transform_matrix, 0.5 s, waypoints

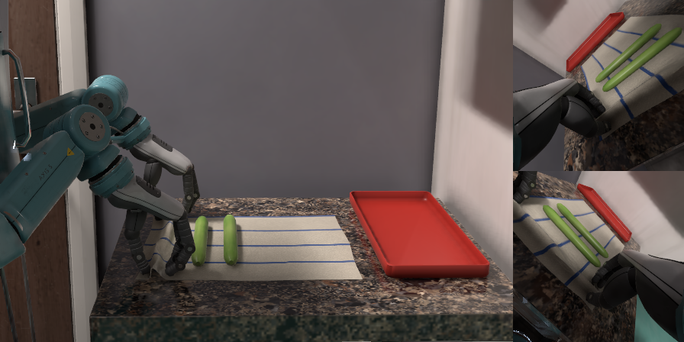R 331 43 85, -1 1 -100, 99 12 -1, 20, tips 15 28 124, 21 64 125, 4 63 125. L 332 275 85, -1 0 -100, -100 -8 1, 18, tips 15 -28 125, 21 -62 125, 4 -61 125. Base. Camera 435 -1015 518, 3 96 -27, 100 -3 1
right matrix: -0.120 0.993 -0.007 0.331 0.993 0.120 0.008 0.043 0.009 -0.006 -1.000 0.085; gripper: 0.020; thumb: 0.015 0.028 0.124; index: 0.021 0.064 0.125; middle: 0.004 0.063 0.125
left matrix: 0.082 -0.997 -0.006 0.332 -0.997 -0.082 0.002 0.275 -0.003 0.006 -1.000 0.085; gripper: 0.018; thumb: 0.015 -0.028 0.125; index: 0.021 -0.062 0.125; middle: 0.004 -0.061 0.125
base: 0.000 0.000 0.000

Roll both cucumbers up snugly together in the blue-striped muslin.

right matrix: -0.119 0.993 -0.012 0.331 0.993 0.119 0.002 0.042 0.004 -0.012 -1.000 0.081; gripper: 0.005; thumb: 0.015 0.037 0.125; index: 0.021 0.056 0.125; middle: 0.004 0.056 0.125
left matrix: 0.082 -0.997 -0.013 0.331 -0.997 -0.082 0.003 0.275 -0.004 0.013 -1.000 0.079; gripper: 0.000; thumb: 0.016 -0.039 0.124; index: 0.021 -0.052 0.126; middle: 0.004 -0.051 0.125
